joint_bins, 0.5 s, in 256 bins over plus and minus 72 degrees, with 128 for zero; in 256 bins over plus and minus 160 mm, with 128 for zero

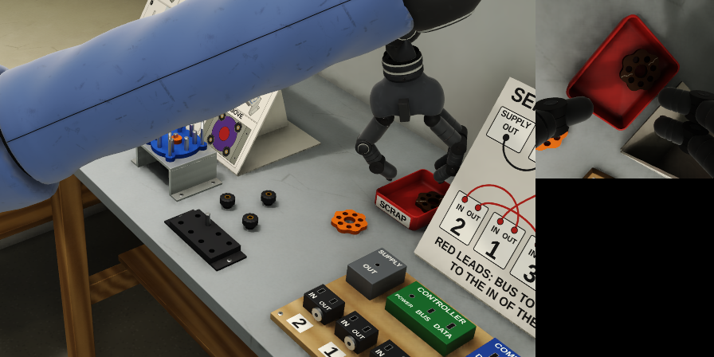R joints 123 37 -131 99 -71 9 -157, 840 -356 77, 15 -19 -97, 53 -81 24, 58, tips 0 -41 166, 15 40 167, -15 40 167. Torso joints 546. Camera -158 -977 832, 60 57 -56, 71 -70 5

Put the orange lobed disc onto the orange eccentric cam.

124 141 138 144 127 137 186 97 128 128 128 128 128 128 128 128 128 129
